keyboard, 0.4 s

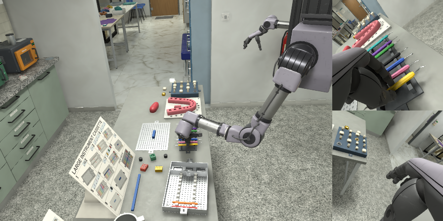R 594 614 1902, 0 100 0, -81 0 58, 96, tips 15 -12 123, 26 105 124, 5 106 125, -16 106 122, -40 102 103. L 55 912 1186, 1 99 10, -7 10 -99, 6, tips 15 -37 124, 21 -58 125, 5 -57 125, -12 -41 58, -27 -39 54. Base. Camera 946, -4 50 87, 100 8 0

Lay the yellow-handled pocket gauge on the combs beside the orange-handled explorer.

L> a4 r38 s35 k1 x6 ring 0 -1 -1 little 0 -1 -2
